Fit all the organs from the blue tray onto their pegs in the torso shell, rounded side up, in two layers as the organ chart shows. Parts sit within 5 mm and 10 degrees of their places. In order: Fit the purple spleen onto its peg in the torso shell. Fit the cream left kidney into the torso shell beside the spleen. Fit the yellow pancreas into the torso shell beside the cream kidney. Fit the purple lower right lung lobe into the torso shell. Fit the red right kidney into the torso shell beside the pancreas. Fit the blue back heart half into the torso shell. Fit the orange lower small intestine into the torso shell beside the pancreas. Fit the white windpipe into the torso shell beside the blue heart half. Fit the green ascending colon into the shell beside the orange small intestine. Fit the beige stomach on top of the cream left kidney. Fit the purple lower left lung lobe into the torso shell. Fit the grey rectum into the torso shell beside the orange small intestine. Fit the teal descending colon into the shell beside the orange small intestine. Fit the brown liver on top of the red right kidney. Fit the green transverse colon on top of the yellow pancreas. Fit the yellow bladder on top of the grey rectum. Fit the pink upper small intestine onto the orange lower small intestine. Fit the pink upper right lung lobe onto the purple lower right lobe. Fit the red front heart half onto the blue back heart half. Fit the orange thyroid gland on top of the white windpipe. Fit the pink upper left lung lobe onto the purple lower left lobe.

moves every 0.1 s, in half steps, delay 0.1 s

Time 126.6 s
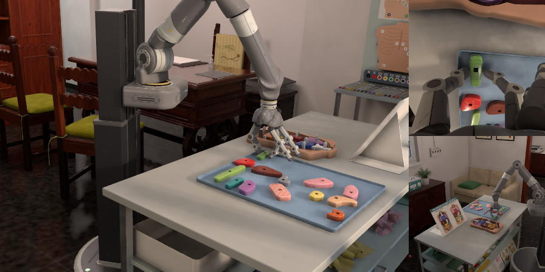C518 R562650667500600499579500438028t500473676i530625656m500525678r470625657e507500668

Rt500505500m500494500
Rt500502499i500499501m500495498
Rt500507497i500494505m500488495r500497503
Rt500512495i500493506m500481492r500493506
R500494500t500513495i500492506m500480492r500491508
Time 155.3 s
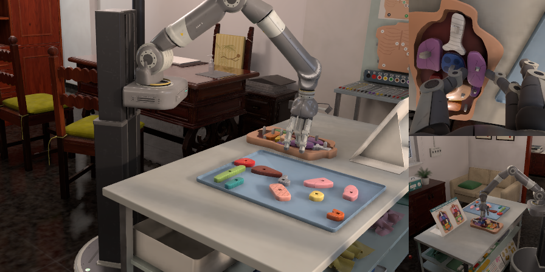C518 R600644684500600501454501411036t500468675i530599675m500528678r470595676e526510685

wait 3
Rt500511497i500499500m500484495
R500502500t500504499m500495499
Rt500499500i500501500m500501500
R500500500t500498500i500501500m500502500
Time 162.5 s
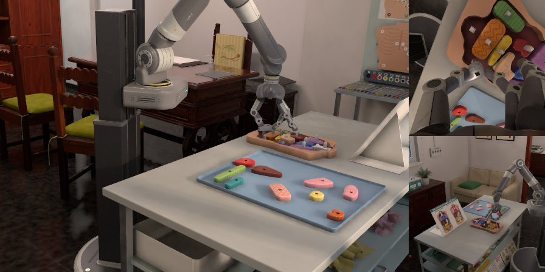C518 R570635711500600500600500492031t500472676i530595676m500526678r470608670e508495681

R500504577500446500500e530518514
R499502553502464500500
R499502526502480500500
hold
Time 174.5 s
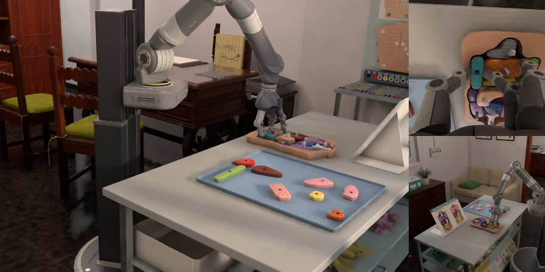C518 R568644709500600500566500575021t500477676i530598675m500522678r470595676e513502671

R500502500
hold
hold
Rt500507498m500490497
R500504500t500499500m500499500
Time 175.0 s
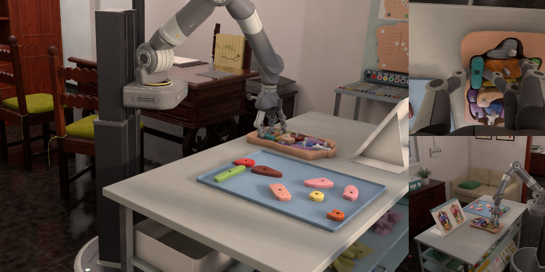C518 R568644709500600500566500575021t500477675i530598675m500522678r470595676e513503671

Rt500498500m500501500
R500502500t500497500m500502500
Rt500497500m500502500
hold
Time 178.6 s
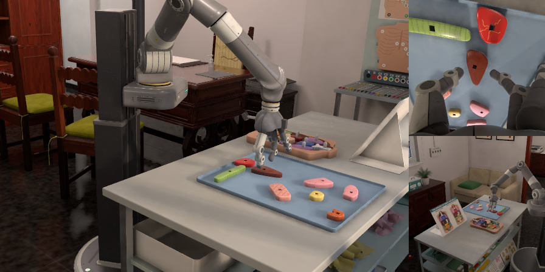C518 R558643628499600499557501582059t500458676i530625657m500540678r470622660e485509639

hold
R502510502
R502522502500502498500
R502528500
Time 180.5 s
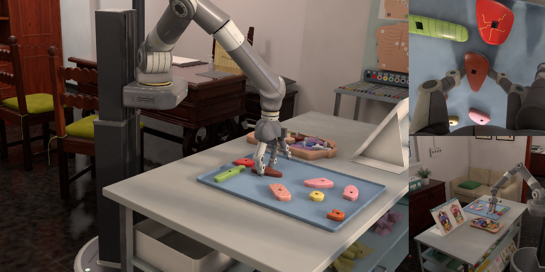C518 R559651628500600499557500582048t500462676i530625657m500534678r470621660e488513637

R500484502t500515496i500493506m500479494r500494505
R503474504i500492506r500492506
R506458511500506500500t500514497i500492506m500479494r500491507
R514444526500512500500i500492506r500493505e491470521
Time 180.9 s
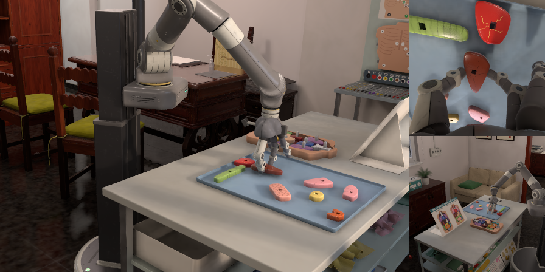C518 R559648629500600499557500582045t500464675i530618663m500533678r470617664e487511638

R530442557502526500500i500492505r500492505
R543452583502540502500i500492505
R554472600500546502500i500492505r500494503
R557488605500548500500i500492505r500494503
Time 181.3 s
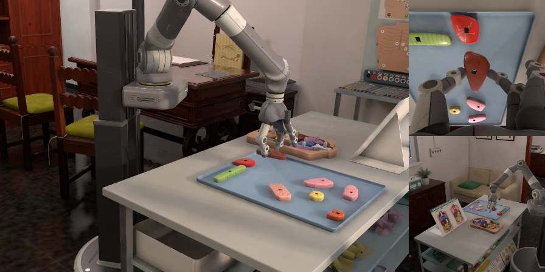C518 R565636640500600500572500570045t500464676i530607670m500533678r470607671e488504645

R555496606500548500500i500492504r500493504
R554498604500548500500i500495502r500493503e556502545
R555500606500548500500i500496501e556508543
R557500605502550500500i500496501r500496501
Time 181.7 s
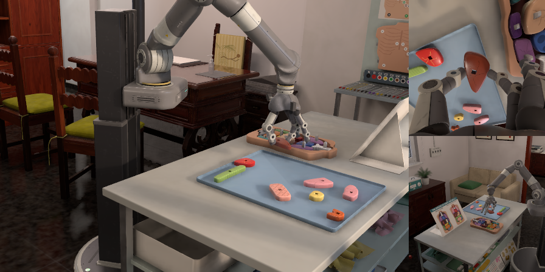C518 R575635661500600499590501543045t500464676i530599675m500533678r470600674e501503657

R557498605502550500500
R555498606500548500500
R555500606500548498500
R555502606500548498500
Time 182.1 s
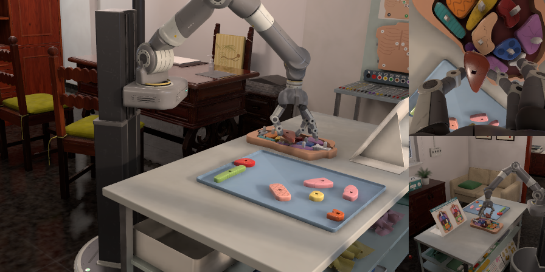C518 R589635687499600499600501502045t500464676i530594676m500533678r470595676e514505669

R551504598500546498500e548524554
R546506589502542500500
R537504568502532498500
R524502547500522498500
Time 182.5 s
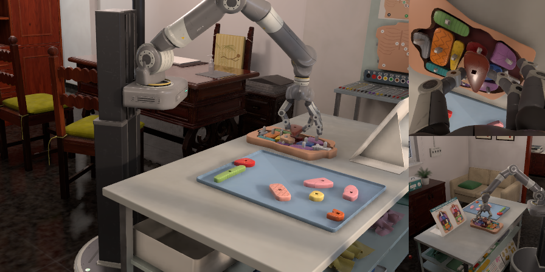C518 R600636708499600500594501467045t500464676i530594676m500533678r470595676e525510681

R513500524500510498500
hold
hold
hold
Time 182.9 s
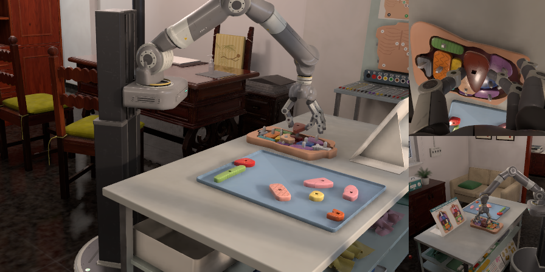C518 R604636715499600500590500457045t500464676i530594676m500533678r470595676e528512686

R500504500500502500500
R502508498500504500500
R502512498
R502512500
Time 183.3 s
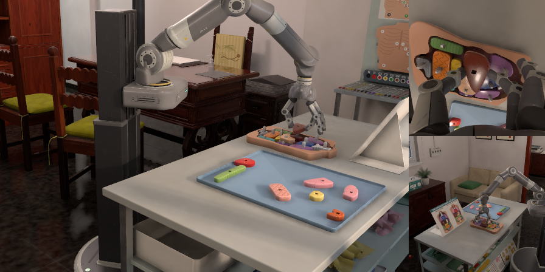C518 R604637715499600500590500456045t500464676i530594676m500533678r470595676e528512686

R500512500
R500510500
R498510500
R500512500
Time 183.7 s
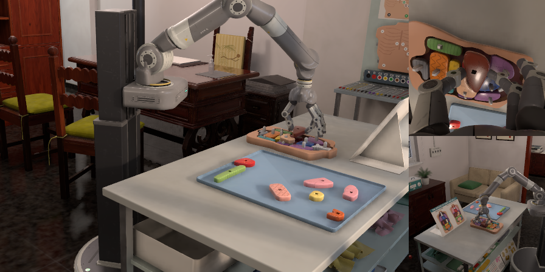C518 R604640715500600500590500456045t500464676i530594676m500533678r470595676e529514686

R500514500
R500514500
R500512498
R500508498
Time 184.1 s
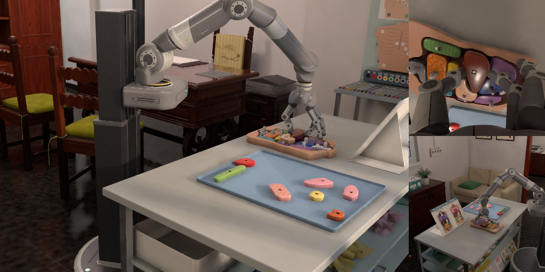C518 R604642715500600500590500456045t500464676i530594676m500533678r470595676e530515686

hold
R498500500
hold
hold
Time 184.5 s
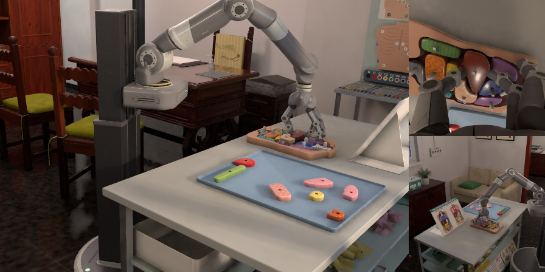C518 R604644715500600500590500456045t500465676i530594676m500533678r470595676e531516686

R500500500t500510498m500484496
R500502500t500503499m500495499
Rt500499500m500501500
R500496498t500498500m500502500
R500484498t500497500m500503500
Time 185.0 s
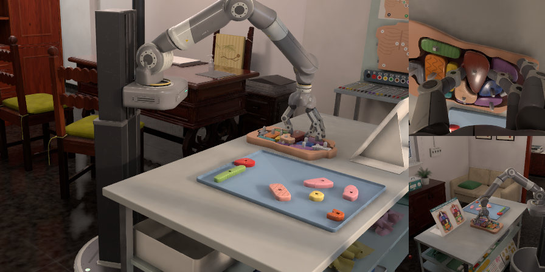C518 R604644715500600500590500456047t500463676i530594676m500534678r470595676e531516686

R497472496500502500500t500496500m500503500
R486458486t500497500i500509496m500503500r500508496
R474452469500504500500i500519490r500516492
R452466440502506500500i500518490m500502500r500521488
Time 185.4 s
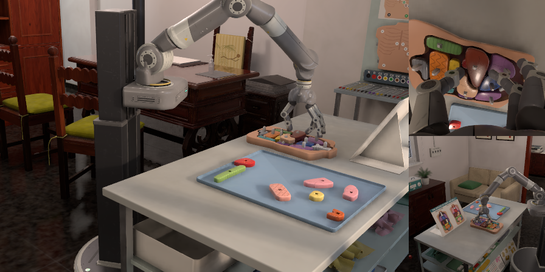C518 R603639713500600500589500455054t500460676i530596675m500537678r470597675e528512686

R430486415502510502500t500499500i500516490r500518488e443458451
R419498404500512502500i500512491r500513490e439460450
R418500402500510502500i500510492r500508493
R419500404500510502500r500505496
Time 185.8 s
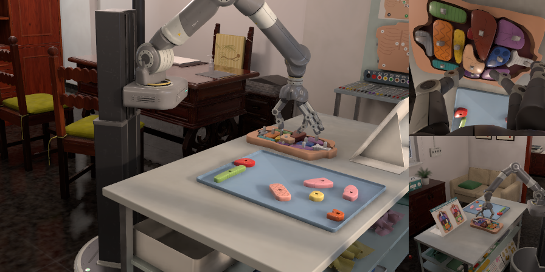C518 R590634697500600500586500449056t500459676i530618663m500539678r470619661e515502677

R419500404500510500500
R418500402500512500500
R418500402500512502500i500501499
R418500402500510502500e441484470
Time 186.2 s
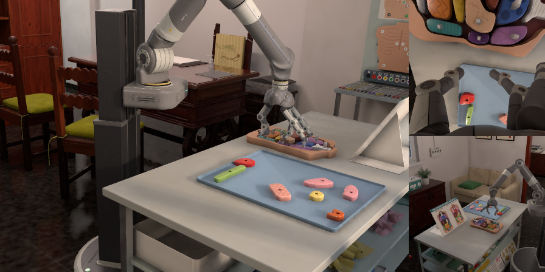C518 R572634675501600500582500443056t500459676i530624658m500539678r470625657e502495670

R418500402500510502500e441486470
R420500402498510502500e444488473
R420502404498510502500
R420504404500512500500
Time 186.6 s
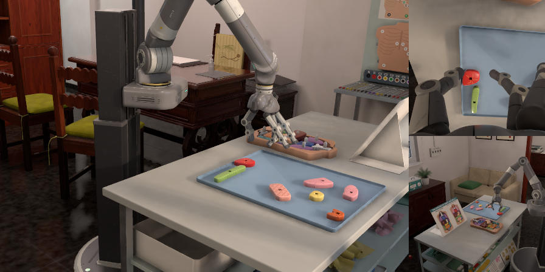C518 R554634653500600500577500436056t500459676i530624657m500539678r470624657e488491663

R419508404500512500500
R423514409500510502500
R433518418500508502500
R449514438498506500500
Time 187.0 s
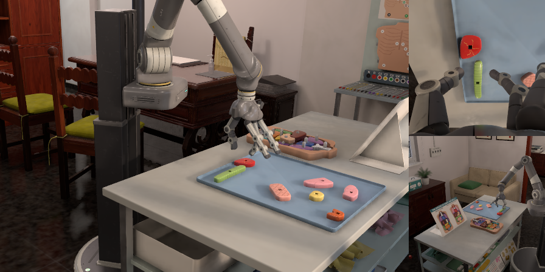C518 R536636633500600501572500430056t500459676i530624657m500539678r470624657e478491658

R464510456498506500500
R481504480
R495502495
R500500500
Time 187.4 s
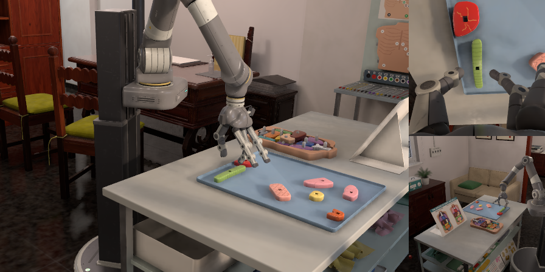C518 R528638622500600501569500427056t500459676i530624657m500539678r470624657e474492654

hold
R500500500t500504500m500496500
R500508500t500507500m500493500
R502516502t500508499i500498502m500488498r500498502
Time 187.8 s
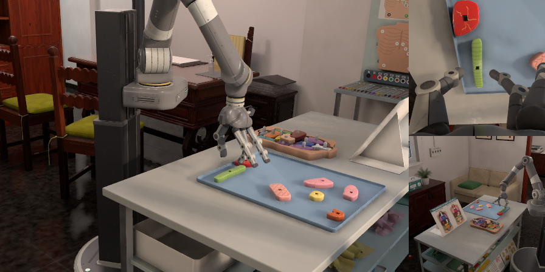C518 R528638622500600500569500427055t500460676i530624657m500538678r470624657e474492654

R504522501t500502500i500501500m500498500r500500499e508512483
R504524499t500504500m500496500e508514483
R502524500t500504501m500498501e511512488
R502522502498498500500e513512490
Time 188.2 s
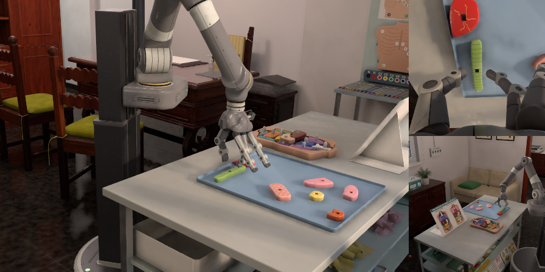C518 R529643622500600500569500427042t500465675i530625657m500531678r470621660e476495651

R502524500t500510498i500499501m500485496r500503497
R500528498t500501500i500501499m500499500r500505495
R500522500r500505496
R500514500r500508493
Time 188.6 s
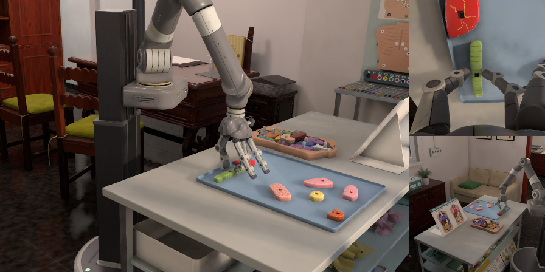C518 R529649622499600500569500428026t500472675i530623658m500521676r470619662e479498648

R498508500m500503501r500505496
Ri500502498r500503497
hold
hold
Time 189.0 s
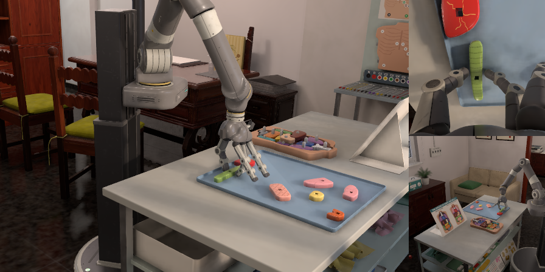C518 R529651622500600500569500428034t500470676i530623658m500528678r470624657e480499647

Rt500505500i500502498m500495500
R500502500
R500500500t500505500m500495500
Rt500505500m500495500
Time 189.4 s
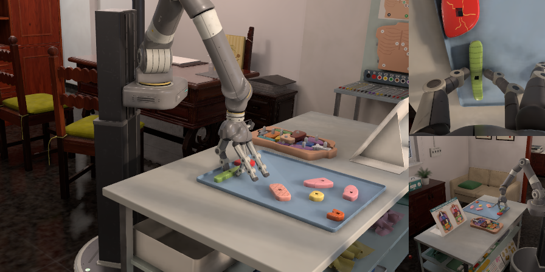C518 R529651622500600500569500428028t500473676i530622659m500524678r470625657e480499647

Rt500499500m500499500
Rt500504498i500501499m500492497r500498502
R500498500t500510496i500498502m500485494r500493506
R500494500t500514495i500494505m500480492r500493506
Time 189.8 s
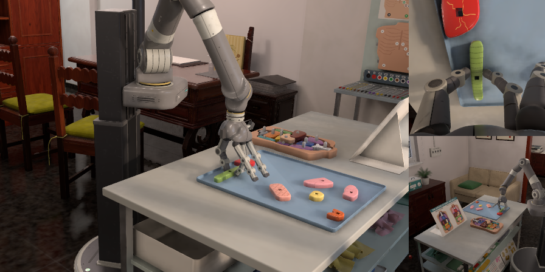C518 R529651622500600500569500428025t500474676i530622659m500522678r470625657e480499647

R500486502i500492507r500492506
R503474504i500492506r500492506
R508456513i500493505m500480493r500492506
R518444526i500494504r500492505
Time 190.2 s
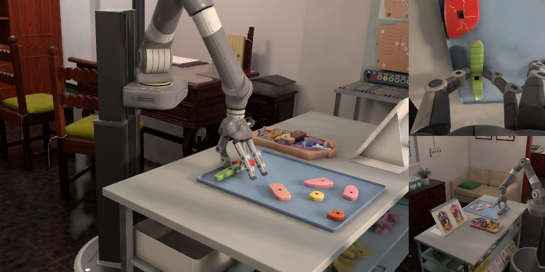C518 R529648623500600499569500428022t500476675i530614666m500521678r470616664e479497649

R534444556i500494504r500492505
R551452582r500492505
R561472597i500497502r500492505
R566490602i500498501r500492504e537494531
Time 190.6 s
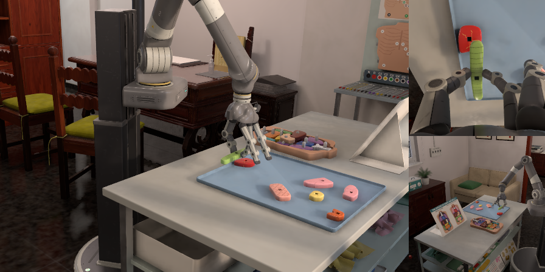C518 R536636634500600499569499428022t500476675i530606671m500521678r470605671e479490659

R566498602
R564500602
R566500604i500498501r500497501
R566500604
